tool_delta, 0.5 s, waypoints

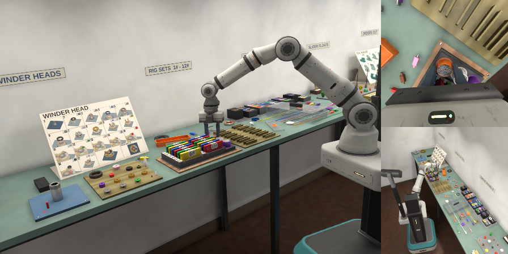R 67 465 1383, 0 100 0, 95 0 -31, 42. Base. Camera 509, -2 28 96, 100 8 0

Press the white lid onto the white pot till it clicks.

R526524448500500498500 B500500500
